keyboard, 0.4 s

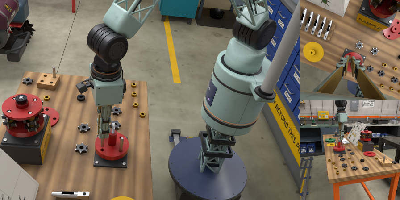R -56 781 770, 0 100 1, -30 -1 95, 10. Camera 924, 8 63 77, 99 -13 0

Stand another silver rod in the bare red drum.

> f27 x10
